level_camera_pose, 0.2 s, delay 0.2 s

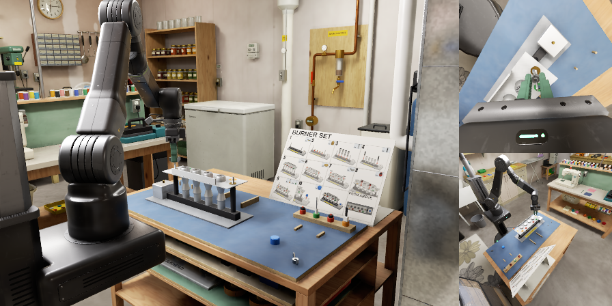R -214 339 1405, 0 100 0, -6 0 100, 15. Base. Camera 524, 0 22 97, 100 2 0
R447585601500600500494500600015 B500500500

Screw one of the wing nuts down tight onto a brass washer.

R446587601500600500494500600010
